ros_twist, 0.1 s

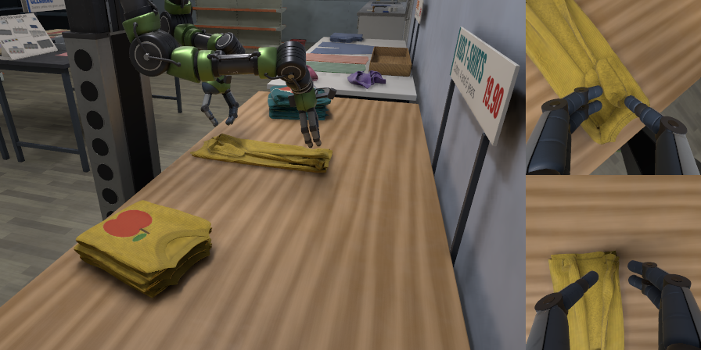R 575 -69 105, 29 -3 -96, 5 -100 5, 41, tips 0 -30 145, 12 28 146, -12 29 147. L 271 -15 106, 28 -32 -90, -66 -75 6, 31, tips 0 25 145, 12 -23 147, -12 -23 146. Base. Camera 741 -1092 504, -27 85 -45, 95 30 0

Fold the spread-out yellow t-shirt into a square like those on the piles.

right_twist: {linear: {x: -0.006, y: -0.024, z: 0.020}, angular: {x: 0.22, y: 0.04, z: 0.12}}
right_gripper: {position: 0.041}
right_thumb: {thumb_x: 0.000, thumb_y: 0.000, thumb_z: 0.000}
right_index: {index_x: 0.000, index_y: 0.000, index_z: 0.000}
right_middle: {middle_x: 0.000, middle_y: 0.000, middle_z: 0.000}
left_twist: {linear: {x: 0.003, y: -0.018, z: 0.003}, angular: {x: 0.25, y: -0.17, z: -0.50}}
left_gripper: {position: 0.030}
left_thumb: {thumb_x: 0.000, thumb_y: 0.000, thumb_z: 0.000}
left_index: {index_x: 0.000, index_y: 0.000, index_z: 0.000}
left_middle: {middle_x: 0.000, middle_y: 0.000, middle_z: 0.000}
cmd_vel: {linear: {x: 0.000, y: 0.000}, angular: {z: 0.00}}
